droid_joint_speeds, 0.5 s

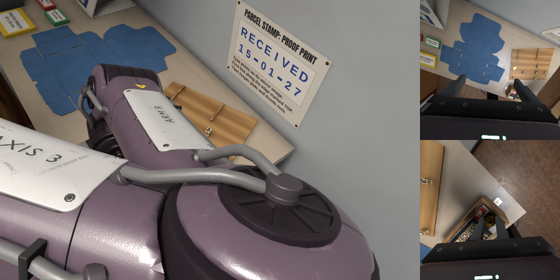R joints 96 71 -126 137 -66 -21 -154, 272 -249 92, 0 0 -100, -81 -59 0, 23. L joints 134 13 -133 72 -77 50 143, 571 152 396, 0 0 -100, 9 -100 0, 110. Torso joints 785. Base. Camera 145 -501 635, 51 34 -79, 64 -76 8

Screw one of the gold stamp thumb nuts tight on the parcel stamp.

[-0.14, 0.02, 0.16, 0.00, -0.06, -0.01, 1.68, 1.00, 0.00, 0.00, 0.00, 0.00, 0.00, 0.00, 0.00, 0.00, 0.000, 0.000, 0.000, 0.000]
